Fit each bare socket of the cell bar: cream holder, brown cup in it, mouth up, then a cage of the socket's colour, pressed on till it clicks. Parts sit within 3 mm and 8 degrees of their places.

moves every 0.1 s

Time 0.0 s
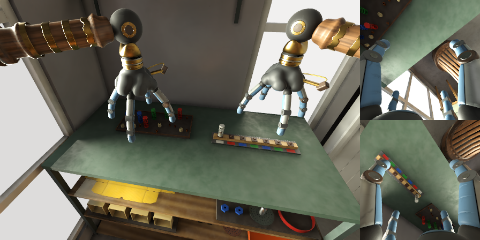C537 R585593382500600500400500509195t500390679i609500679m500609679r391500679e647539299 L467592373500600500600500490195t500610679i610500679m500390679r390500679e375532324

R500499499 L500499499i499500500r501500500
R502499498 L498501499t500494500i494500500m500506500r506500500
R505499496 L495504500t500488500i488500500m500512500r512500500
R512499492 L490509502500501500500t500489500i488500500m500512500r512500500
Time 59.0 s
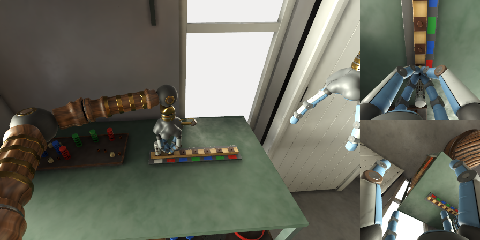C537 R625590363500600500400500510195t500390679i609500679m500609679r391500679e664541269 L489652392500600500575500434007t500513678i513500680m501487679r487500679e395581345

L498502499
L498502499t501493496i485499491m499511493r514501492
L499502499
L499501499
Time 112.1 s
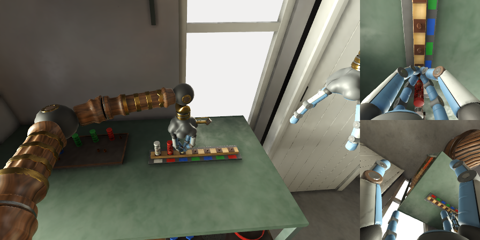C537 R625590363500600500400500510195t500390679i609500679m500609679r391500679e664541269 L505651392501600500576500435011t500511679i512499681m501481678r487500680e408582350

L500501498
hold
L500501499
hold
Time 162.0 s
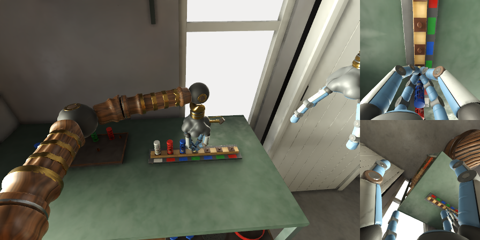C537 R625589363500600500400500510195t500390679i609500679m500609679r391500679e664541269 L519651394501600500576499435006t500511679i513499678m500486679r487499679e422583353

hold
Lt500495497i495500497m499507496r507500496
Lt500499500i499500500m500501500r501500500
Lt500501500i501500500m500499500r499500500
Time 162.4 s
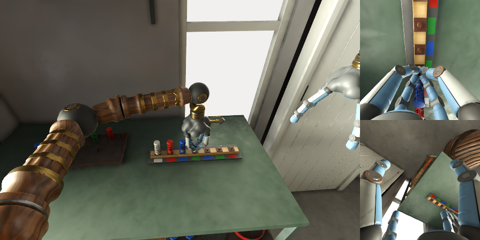C537 R625589363500600500400500510195t500390679i609500679m500609679r391500679e664541269 L519651394501600500576499435008t500512680i514500679m500485680r486499680e422583353

Lt500502500i501500500m500498500r498500500
Lt500502499i502500499m500498499r498500499
Lt500503500i503500500m500497500r497500500
Lt500508500i507500500m500494500r494500500
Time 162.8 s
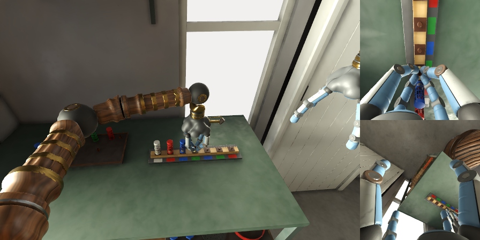C537 R625589363500600500400500510195t500390679i609500679m500609679r391500679e664541269 L519651394501600500576499435013t500515679i517500679m500482679r484499679e422583353

Lt500508499m500496500r495501500
Lt500505499i502500500m500499499
Lt500501500r499501500
Lt500498500m500501500
hold
Lt500499500
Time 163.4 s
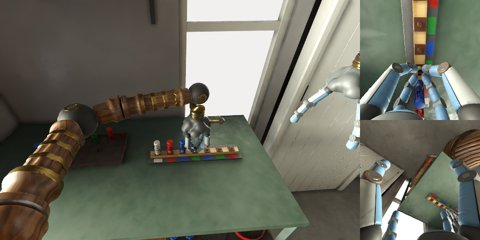C537 R625589363500600500400500510195t500390679i609500679m500609679r391500679e664541268 L519651394501600500576499435020t500520679i520500679m500480679r480500679e422583353

hold
hold
L499495499t500506500i506500500m500494500r494500500
L499489499t500510500i510500500m500490500r490500500
L498479499r491500500
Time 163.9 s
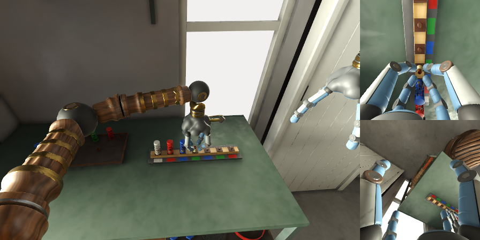C537 R625589363500600500400500510195t500390679i609500679m500609679r391500679e664541268 L519648394501600500576499435033t500527679i526500678m500474679r474500679e422582353

L496470499e499483501
L489462500e497479501
L482456501e490478499
L471460502e481481497
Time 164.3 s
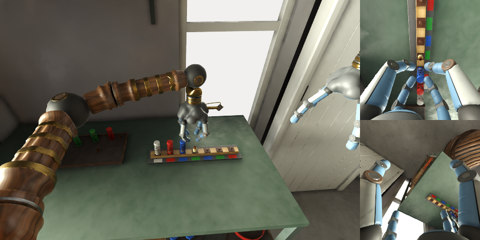C537 R625589363500600500400500510195t500390679i609500679m500609679r391500679e664540268 L514631394501600500576500435040t500530679i530500679m500470679r470500679e418573353

L460468503e472485493
L451478504e465492490
L447488505e463498487
L445498505e463502486
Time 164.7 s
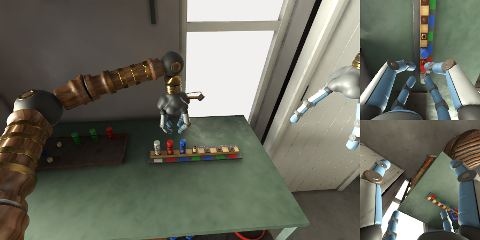C537 R625588363500600500400500510195t500390679i609500679m500609679r391500679e664539269 L493622397501600500576499435040t500530679i530500679m500470679r470500679e403567348

L445503505e464505485
L445502505e466503484
L445504504e466506483
L445505504e468506482
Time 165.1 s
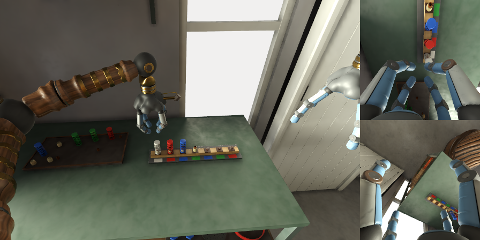C537 R626589363500600500400500510195t500390679i609500679m500609679r391500679e664541268 L469625399501600500576499435040t500530679i530500679m500470679r470500679e386571340

L445503505e469502480
L445505505e471503480
L445504505
L445504505500501501500
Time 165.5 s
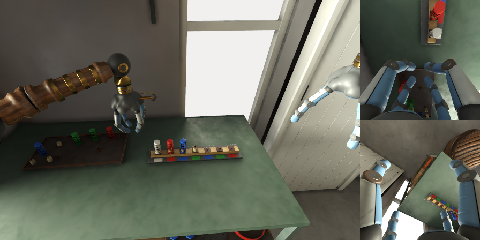C537 R626588363500600500400500510195t500390679i609500679m500609679r391500679e664541268 L445627402501600500576499435040t500530679i530500679m500470679r470500679e372572330

L446504504e477502480
L446504504
L445504505
L445504505e483503482
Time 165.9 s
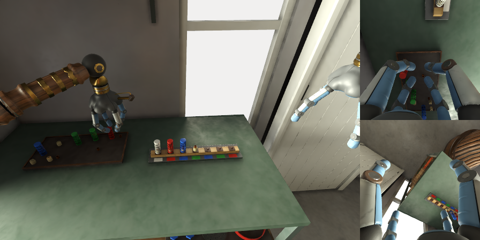C537 R626587363500600500400500510195t500390679i609500679m500609679r391500679e664540269 L421628404501600500575499434040t500530679i530500679m500470679r470500679e361573321

L446505505e485502483
L446504504e486502483
L446504504e488501485
L446504505e490499487
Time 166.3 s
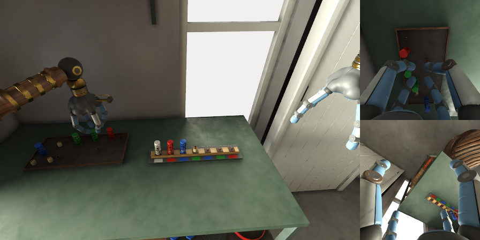C537 R626589363500600500400500510195t500390679i609500679m500609679r391500679e665541269 L397632406501600500575499434040t500530679i530500679m500470679r470500679e355575312

L447503505e492500489
L452502504e494501491
L458503503e496500494
L466502503
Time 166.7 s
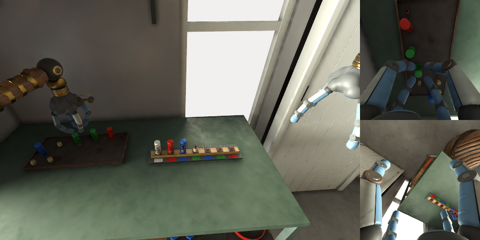C537 R626588363500600500400500510195t500390679i609500679m500609679r391500679e665541269 L377633408501600500575499434040t500530679i530500679m500470679r470500679e351574308

L473501502
L483500501
L490500500
hold
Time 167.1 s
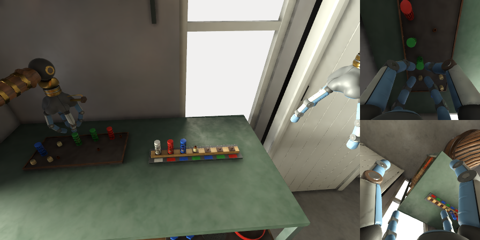C537 R626588363500600500400500510195t500390679i609500679m500609679r391500679e665541269 L370634409501600500576499434040t500530679i530500679m500470679r470500679e351574307

hold
hold
L500499499
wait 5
L502499498
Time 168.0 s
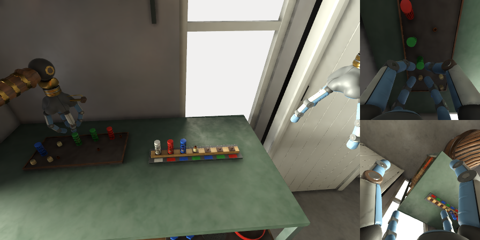C537 R626588363500600500400500510195t500390679i609500679m500609679r391500679e665541269 L370634409500600500575500434040t500530679i530500679m500470679r470500679e350574307

hold
L501499499
hold
hold
L500502499
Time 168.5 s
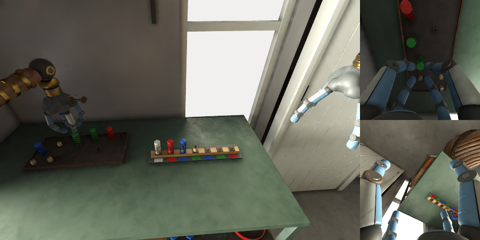C537 R626588363500600500400500510195t500390679i609500679m500609679r391500679e665541269 L370634409500600500575500434040t500530679i530500679m500470679r470500679e350574307

L500506499
L500513499
L500519499e502508502
L500521499
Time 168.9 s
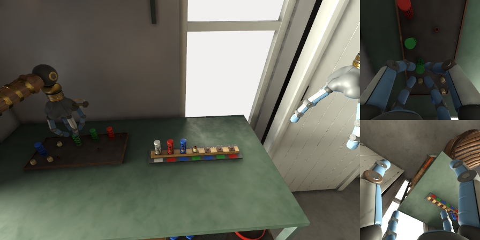C537 R626588363500600500400500510195t500390679i609500679m500609679r391500679e665541269 L370641409500600500575500434040t500530679i530500679m500470679r470500679e351577307

L500518499
L500512498
L500506498
L501502499
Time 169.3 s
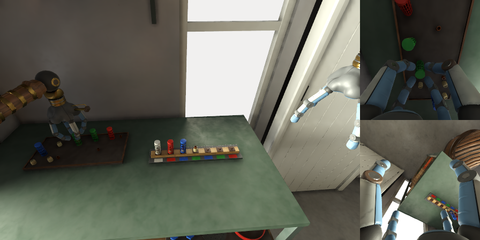C537 R626588363500600500400500510195t500390679i609500679m500609679r391500679e665541269 L370646409500600500575500434040t500530679i530500679m500470679r470500679e351580306

hold
hold
L500499499
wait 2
Lt500495500i496500500m500506500r505500500
hold
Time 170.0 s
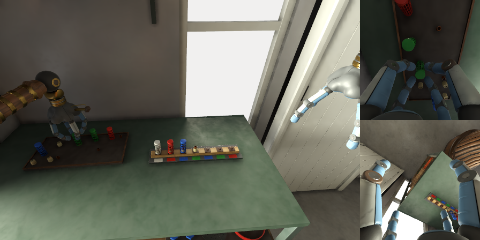C537 R626588363500600500400500510195t500390679i609500679m500609679r391500679e665541269 L370646409500600500575500434038t500529679i529500679m500471679r471500679e351581306

Lt500495500i496500500m500506500r505500500
Lt500495500i495500500m500506500r506500500
Lt500495500i495500500m500506500r506500500
Lt500495500i495500500m500506500r506500500
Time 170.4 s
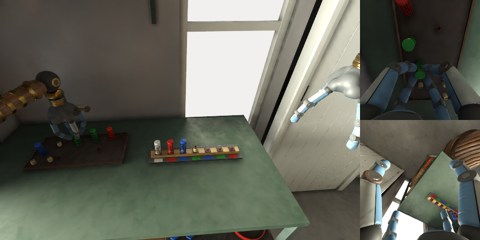C537 R626588363500600500400500510195t500390679i609500679m500609679r391500679e665541269 L370646409500600500575500434025t500522679i524500679m500478680r477500679e351581306

Lt500500499i495500500m500502499r501500499
Li498500500
Lt500491496i490500495m500514493r513500494
Lt500484492i481500488m500523487r523500487
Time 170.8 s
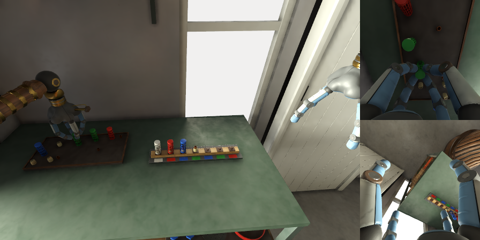C537 R626588363500600500400500510195t500390679i609500679m500609679r391500679e665541269 L370646409500600500575500434024t500523679i521500679m500479680r478500679e351581306

Lt500484492i480500488m500523487r523500488
Lt500485492
hold
hold
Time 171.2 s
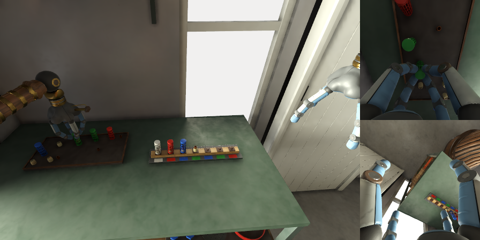C537 R626588363500600500400500510195t500390679i609500679m500609679r391500679e665541269 L370646409500600500575500434020t500520678i520500678m500480679r480500679e351581306

L500495499
L501489499
L502480498
L506473498
